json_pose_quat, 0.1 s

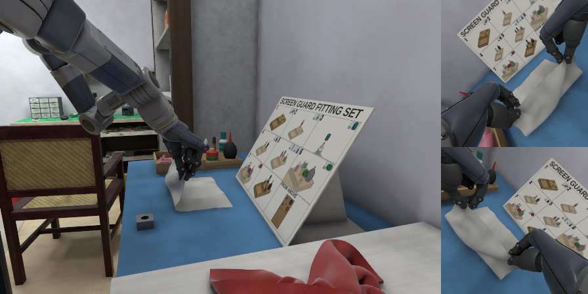R 456 -171 88, -6 3 -100, 96 26 -5, 0, tips 16 42 126, 25 50 126, 8 50 126, -10 43 56, -22 42 51. L 456 6 91, -4 -3 -100, -97 26 3, 0, tips 18 -46 122, 24 -55 125, 6 -49 122, -10 -43 56, -22 -42 51. Base. Camera 362 -831 310, 27 94 -23, 96 -27 0
{"right": {"position": [0.456, -0.171, 0.088], "rotation": [0.034, -0.606, -0.794, 0.007], "gripper": 0.000, "thumb": [0.016, 0.042, 0.126], "index": [0.025, 0.050, 0.126], "middle": [0.008, 0.050, 0.126], "ring": [-0.010, 0.043, 0.056], "little": [-0.022, 0.042, 0.051]}, "left": {"position": [0.456, 0.006, 0.091], "rotation": [0.024, 0.609, -0.793, 0.000], "gripper": 0.000, "thumb": [0.018, -0.046, 0.122], "index": [0.024, -0.055, 0.125], "middle": [0.006, -0.049, 0.122], "ring": [-0.010, -0.043, 0.056], "little": [-0.022, -0.042, 0.051]}, "base": [0.000, 0.000, 0.000]}

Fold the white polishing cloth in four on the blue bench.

{"right": {"position": [0.486, -0.173, 0.081], "rotation": [0.051, -0.610, -0.791, 0.020], "thumb": [0.018, 0.068, 0.116], "index": [0.020, 0.037, 0.120], "middle": [0.005, 0.039, 0.120], "ring": [-0.011, 0.042, 0.056]}, "left": {"position": [0.487, 0.002, 0.084], "rotation": [0.048, 0.612, -0.789, -0.016], "thumb": [0.017, -0.058, 0.117], "index": [0.022, -0.045, 0.122], "middle": [0.006, -0.046, 0.121], "ring": [-0.010, -0.044, 0.055]}}
